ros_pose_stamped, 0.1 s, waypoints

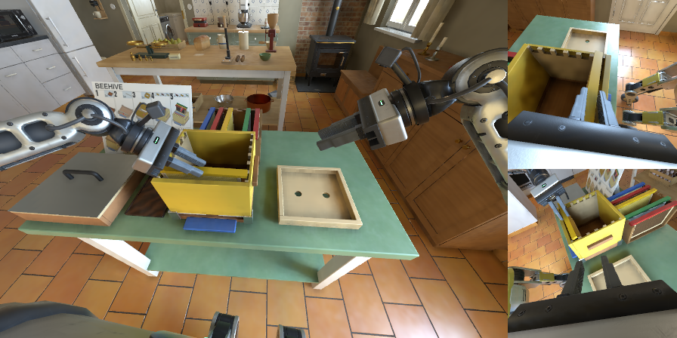R 436 -90 300, 13 75 -64, 99 -17 0, 32. L 388 193 217, 17 -72 -67, -98 -9 -15, 20. Base. Head 9 46. Camera 120 13 514, 69 11 -72, 15 -99 0
right_pose: {position: {x: 0.4355, y: -0.0898, z: 0.3003}, orientation: {x: -0.695, y: -0.583, z: -0.322, w: 0.273}}
right_gripper: {position: 0.0321}
left_pose: {position: {x: 0.3878, y: 0.1927, z: 0.2166}, orientation: {x: 0.656, y: -0.637, z: 0.341, w: 0.218}}
left_gripper: {position: 0.0196}
base: {forward: 0.0000, left: 0.0000, turn_left: 0.000}
head: {pan: 0.156, tilt: 0.802}

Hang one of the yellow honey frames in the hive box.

right_pose: {position: {x: 0.4351, y: -0.0908, z: 0.3007}, orientation: {x: -0.695, y: -0.582, z: -0.321, w: 0.274}}
left_pose: {position: {x: 0.3883, y: 0.1898, z: 0.2099}, orientation: {x: 0.656, y: -0.636, z: 0.342, w: 0.218}}
left_gripper: {position: 0.0000}
head: {pan: 0.153, tilt: 0.802}
